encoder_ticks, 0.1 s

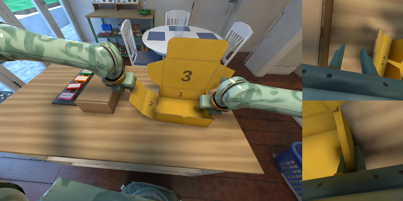R joints 103 48 -99 123 87 -91 105, 527 -182 22, 39 1 -92, 4 -100 0, 9. L joints 127 46 -112 127 99 -86 109, 514 182 93, 40 0 -92, 2 -100 1, 35. Torso joints 194. Base. Camera 208 14 420, 62 12 -77, 19 -98 0
3219,2591,926,3442,3042,1010,3237,9,3494,2576,772,3491,3175,1075,3291,35,194,0,0,2048

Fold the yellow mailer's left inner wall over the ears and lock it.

3211,2592,923,3447,3016,1013,3249,8,3500,2546,778,3481,3189,1070,3309,40,194,0,0,2048
